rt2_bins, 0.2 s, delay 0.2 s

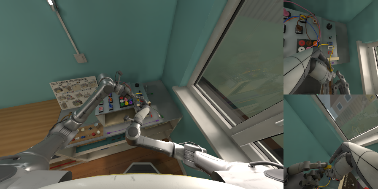R 528 22 1124, 92 34 -22, 38 -91 17, 11, tips 15 31 135, 17 69 135, 7 46 74, -11 44 68. L 547 37 1129, -34 -85 -41, -63 -11 77, 0, tips 17 -39 134, 17 -61 135, 7 -49 68, -11 -46 60. Base. Head 0 49. Camera 133 1 1636, 66 0 -75, 0 -100 0

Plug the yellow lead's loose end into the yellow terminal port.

0 125 127 129 128 128 128 231 128 128 128 128 128 128 128 129 129 128 128 128 128 128 128 128 128 128 255 128 128 128 128 128 128 128 128 128 128 128 128 128 128 128 128 128
